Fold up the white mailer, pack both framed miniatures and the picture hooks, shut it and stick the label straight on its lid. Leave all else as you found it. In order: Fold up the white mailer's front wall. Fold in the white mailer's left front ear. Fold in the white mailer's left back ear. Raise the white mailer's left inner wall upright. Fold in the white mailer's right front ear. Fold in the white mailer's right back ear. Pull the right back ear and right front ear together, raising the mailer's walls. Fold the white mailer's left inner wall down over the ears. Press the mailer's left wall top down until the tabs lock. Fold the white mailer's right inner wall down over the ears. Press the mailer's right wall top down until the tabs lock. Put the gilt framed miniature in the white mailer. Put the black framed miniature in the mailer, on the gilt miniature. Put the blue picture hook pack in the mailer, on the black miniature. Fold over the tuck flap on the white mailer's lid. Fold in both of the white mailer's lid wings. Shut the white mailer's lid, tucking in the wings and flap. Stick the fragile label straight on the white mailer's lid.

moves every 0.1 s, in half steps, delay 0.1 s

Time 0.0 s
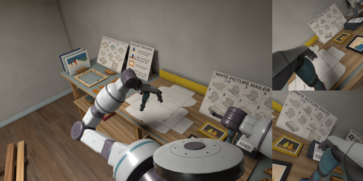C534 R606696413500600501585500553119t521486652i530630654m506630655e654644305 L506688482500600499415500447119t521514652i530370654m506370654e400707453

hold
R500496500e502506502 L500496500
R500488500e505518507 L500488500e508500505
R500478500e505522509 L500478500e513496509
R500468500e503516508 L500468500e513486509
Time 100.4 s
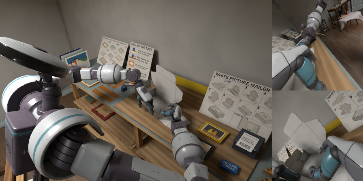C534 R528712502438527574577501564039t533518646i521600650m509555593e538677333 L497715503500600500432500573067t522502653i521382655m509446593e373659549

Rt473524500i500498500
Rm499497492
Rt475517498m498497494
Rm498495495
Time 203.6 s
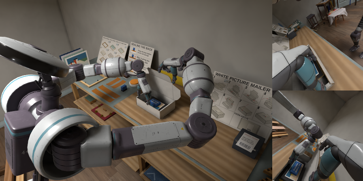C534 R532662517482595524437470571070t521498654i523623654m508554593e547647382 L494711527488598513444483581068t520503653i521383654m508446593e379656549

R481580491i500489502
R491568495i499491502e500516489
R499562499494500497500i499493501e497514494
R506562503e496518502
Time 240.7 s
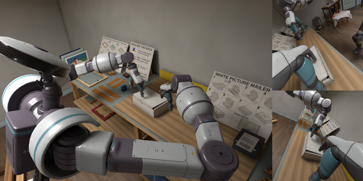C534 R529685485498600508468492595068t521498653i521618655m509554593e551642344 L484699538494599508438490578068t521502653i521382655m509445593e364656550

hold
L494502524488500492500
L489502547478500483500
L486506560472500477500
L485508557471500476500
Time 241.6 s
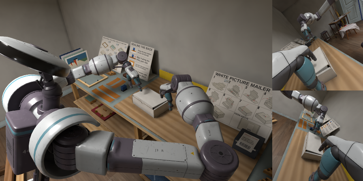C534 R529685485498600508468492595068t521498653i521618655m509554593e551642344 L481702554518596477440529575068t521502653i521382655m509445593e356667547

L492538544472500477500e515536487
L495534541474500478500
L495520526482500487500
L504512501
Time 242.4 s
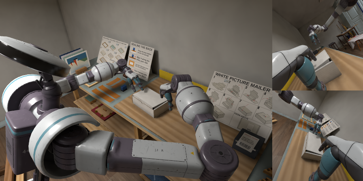C534 R529685485498600508468492595068t521498653i521618655m509554593e551642344 L489709551533585458447553566068t521502653i521382655m509445593e364676543

L575500409e535518489
L562502421e531516490
L543498444t500496501
L528500463t500495501
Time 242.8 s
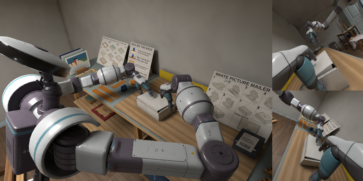C534 R529685485498600508468492595068t521498653i521618655m509554593e551642344 L503709534533585459447553566072t521506653i521382655m509445593e370679541

L514500485t500495501
L505500494
R500500500 Lt500497500
hold
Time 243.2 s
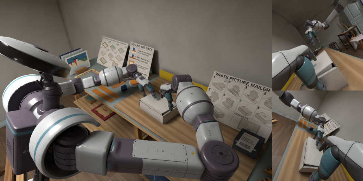C534 R529685485498600508468492595068t521498653i521618655m509554593e551642344 L506709530533585458447553566068t522502653i521382655m509445593e371680540

L499500499501500501500
L487494485512500508500
L469484469520500516500
L460482461526498522500t500499500
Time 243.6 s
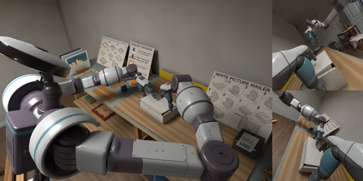C534 R529685485498600508468492595068t521498653i521618655m509554593e551642344 L504709529530588463445548569067t521501653i521382655m509445593e368677542

L460492463525498520500
L475508477518500513500t500502500e482472513
L491522492507500507500e493490505
L499532499e501506499
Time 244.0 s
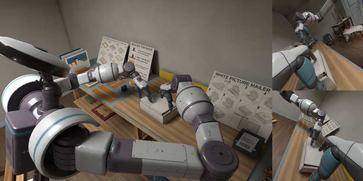C534 R529685485498600508468492595068t521498653i521618655m509554593e551642344 L497709523519596477440529574067t521501653i521382655m509445593e363671545

L500534500
L500524500
hold
hold
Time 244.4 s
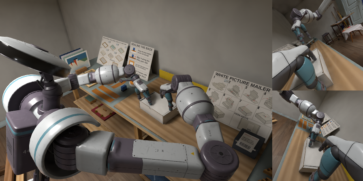C534 R529685485498600508468492595068t521498653i521618655m509554593e551642344 L497713523519595477440530574069t521502653i521381654m509445593e363673544

hold
Li500502500
Rt500499500i500501500
Rt500496500i500504499
Rt500492500i500508499
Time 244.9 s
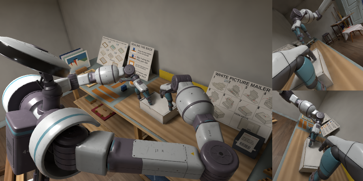C534 R529685485498600508468492595070t521496653i521620655m509554593e551642344 L497714523519595477440530574069t521502653i521381654m509445593e363673544

Rt500491499i500509498
Rt500493499i500506499 Li500503501
hold
hold
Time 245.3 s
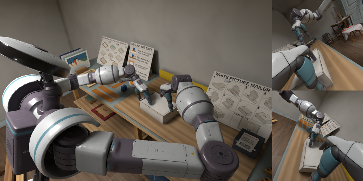C534 R529685485498600508468492595084t521487652i521628653m509554593e551642344 L497713523519595477440530574069t521502653i521381654m509445593e363673544

Li501503501
R501500499t500506502i500493502
R512500484503512500500t500509502i500490502 L500480506503500503500
R527500465507526501500t500512501i500488501 L500450511504500504500
R538500450510534501500t500511500i500489500 L500432538513500509500i500501500
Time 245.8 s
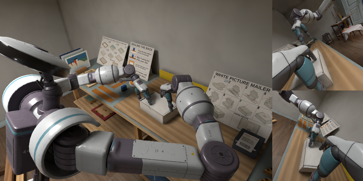C534 R530685483499600509474491596073t521493654i521620655m509554593e550642338 L497711524518596477440529574068t521502653i522383655m509445593e364671545

R539500446511536500500t500509500i500490500 L500436568522500517500i499499499e531434523
R537500447510538498500t500509500i500490500 L500442589525500523500i499498499e542426522
R539500452510536498500t500510500i500490500 L498448596527500524500e546428518
R538502453511536500500t500510500i500490500 L499450599528500523500i500499500
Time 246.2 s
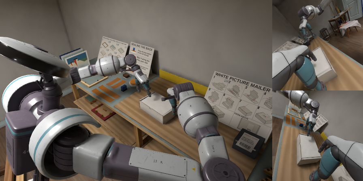C534 R539685472502599517500483599054t521506654i521607655m509554593e546641322 L496698539506599492437511577068t521502653i521382654m509445593e371657550

R536502452511536500500t500509500i500489500 L498450596528500523500
R536500449510536498500t500509500i501489500 L498462564520500516500
R536500449510536498500t500509500i501489500 L500482524
R538502450510536498500t500509500i501490500 L499500504
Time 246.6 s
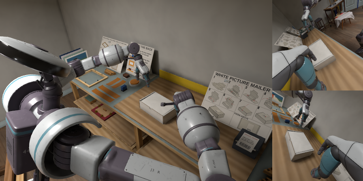C534 R547685463507597523525476594035t521518654i522593655m509554593e541641308 L495690555494600507437491577068t521502653i521382655m509445593e378648551

R536500452510536498500t500510500i500495500
R536500452510536498500t500510500i500496500e478488458
R536502452510536498500t500505499i501492499m500500499
R539502452510536498500t500500499i500499500m500501500
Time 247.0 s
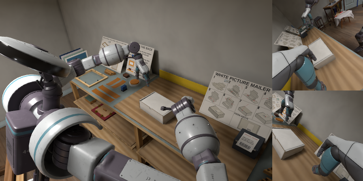C534 R555685452514595528549469582019t521530654i523585655m509554593e536639298 L495690556494600508437490577068t521502653i521382655m509445593e378648551

R540502450508538500500t500501500i500501500
R542502449510536498500
R546504444510536498500
R556508440511534497500t500501500m500499500 L500500500
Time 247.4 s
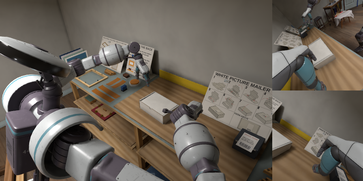C534 R564685442522593530568463564018t522531653i523584655m509555593e532638291 L495690556494599508437490577068t521502653i521382655m509445593e378648551

R564512434511534494500
R571518429512528492500
R576520429512520492500
R581522430511512491500
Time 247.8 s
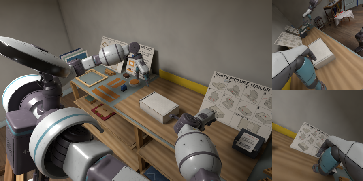C534 R578687428532589533578456544017t522531653i523584655m509554593e526635282 L495690556494599508437490577068t521502653i521382655m509445593e378648551

R581524433509506490500
R581526436509502490500
R581528436509500490500
R582528434511500488500
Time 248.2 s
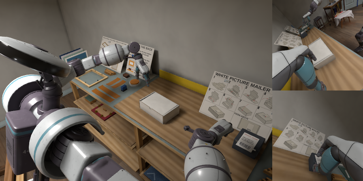C534 R596692414539584537577448537017t522531653i523584655m509554593e521630276 L495690556494599508437490577068t521502653i521382655m509445593e378648551

R579526437511500488500
R555518455
R522510482
R503502500501502499500
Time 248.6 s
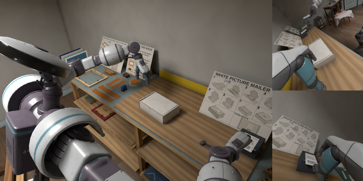C534 R610697403544580542573442535017t522531653i523584655m509554593e520629274 L495690555494599508437490577068t521502653i521382655m509445593e378648551

hold
hold
hold
hold
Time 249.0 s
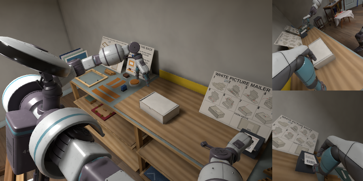C534 R610697404544579542573441533017t522531653i523584655m509554593e520629274 L495690556494599508437490577068t521502653i521382655m509445593e378648551

R503526503508500491500
R506554505515500484500
R512568511518500481500
R518556516516500482500
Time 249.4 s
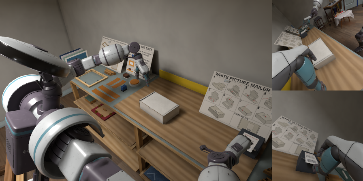C534 R611704405550573547569434529017t522531653i523584655m509554593e522635277 L495690556494599508437490577068t521502653i521382655m509445593e378648551

R522538520512500487500e521538530
R524518522507500493500
R524502524
R519502520
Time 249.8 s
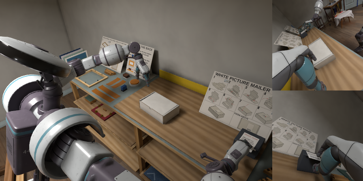C534 R616710409555565552563427524017t522531653i523584655m509554593e526641283 L495690556494599508437490577068t521502653i521382655m509445593e378648551

R512500514
R506500503500500500500
hold
hold
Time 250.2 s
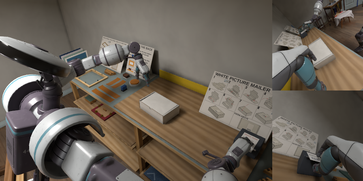C534 R618710411555565552563427524017t522531653i523584655m509554593e527642284 L495690556494599508437490577068t521502653i521382655m509445593e378648551

R503502500t500502500i500499500
R507504501t500505500i500496500
R507502501t500505500
R504500501t500505500i501496500
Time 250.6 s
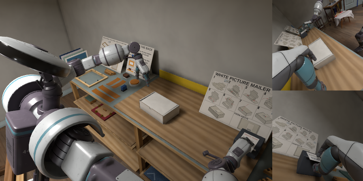C534 R619710411555565552563427524013t522534653i523582655m509554593e527643285 L495690556494599508437490577068t521502653i521382655m509445593e378648551

Rt500504500i501496500
R501498501t499504500i500496500
Rt499504500i500496500
Rt500505500i500496500
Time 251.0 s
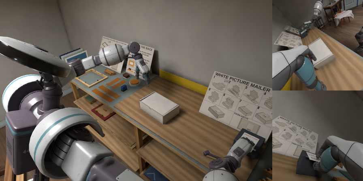C534 R619710412555565552563427524005t521540653i524577655m509554593e527643285 L495690556494599508437490577068t521502653i521382655m509445593e378648551

Rt500505500i500496500
R500498500t500505500i500495500
Rt500505500i501495500
Rt500505500i501495500
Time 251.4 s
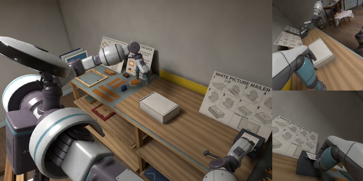C534 R619710412555565552563427524000t521545653i524572655m509554593e527643285 L495690556494599508437490577068t521502653i521382655m509445593e378648551

Rt500503500i500500499
R500500500t501504498i501494498m500500499
Rt501509496i502489496m500500496
Rt501512495i502484495
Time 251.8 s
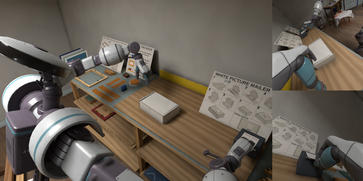C534 R619710412555565552563427524000t522549653i524571655m509554592e527643285 L495690556494599508437490577068t521502653i521382655m509445593e378648551

Ri502485495m500500496
Rt500508497m500500496
Rt501508497m500500496
R500498500m500500496
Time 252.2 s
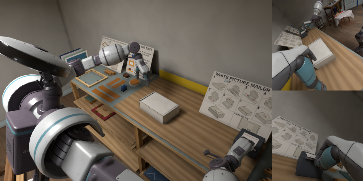C534 R619709412555565552563426524000t522551652i524570655m509554587e527643285 L495690556494599508437490577068t521502653i521382655m509445593e378648551

R500494500m500500496
R500490503m500500496
R502486504m500500496
R506482505497500503500
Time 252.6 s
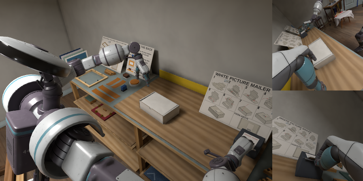C534 R620708412555565552563426524000t522552652i525568654m509554582e527642285 L495690556494599508437490577068t521502653i521382655m509445593e378648551

R507478507495500506500m500501498
R510470509488500513500
R515464514481500521500
R518456516478500524500
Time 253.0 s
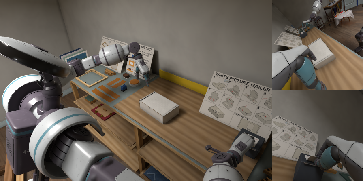C534 R622703414551572548568432529000t522552651i525567654m509555579e528640285 L495690556494599508437490577068t521502653i521382655m509445593e378648551

R518458516480500522500
R519456518481500521500
R522454520481500521500
R522448523481500521500
